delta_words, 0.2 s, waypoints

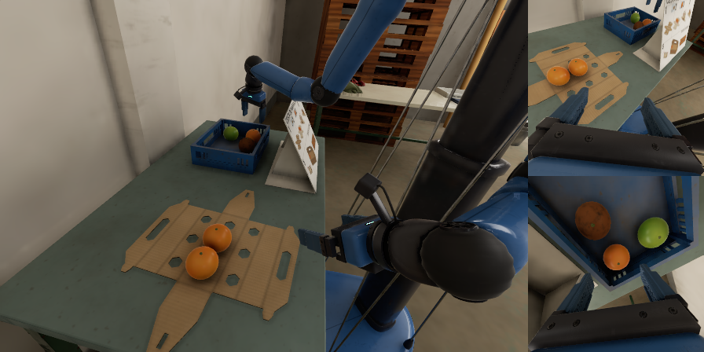R -23 366 1061, 2 97 24, -84 -11 53, 82. L 144 324 326, -36 58 74, 90 0 43, 94. Base. Camera 521, 4 54 84, 100 -7 0

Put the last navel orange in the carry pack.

R right 4 down 18 away 23 tipnear 5 cw 15 L right 0 B500500500
